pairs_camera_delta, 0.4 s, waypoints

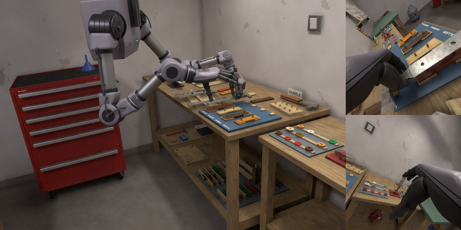R 196 -99 1113, 62 69 38, 78 -58 -22, 96, tips 15 -12 123, 26 105 124, 5 106 125, -16 106 122, -40 102 103. L 367 -108 1662, 9 93 36, -35 -31 88, 18, tips 15 -30 124, 22 -63 125, 5 -63 125, -12 -42 56, -28 -40 51. Base. Camera 606, -8 -93 -36

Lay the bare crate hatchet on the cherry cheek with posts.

R: position x=+1 y=+0 z=+0 | L: position x=+1 y=+19 z=+8 rotation rx=+0.0 ry=+0.6 rz=+0.2 grip=-15 thumb thumb_x=+3 thumb_y=-23 thumb_z=-8 index index_x=-1 index_y=+13 index_z=-4 middle middle_x=+0 middle_y=+10 middle_z=-4 ring ring_x=+0 ring_y=+0 ring_z=+0 little little_x=+0 little_y=+0 little_z=+0 | base forward=+0 left=+0 turn_left=+0.0
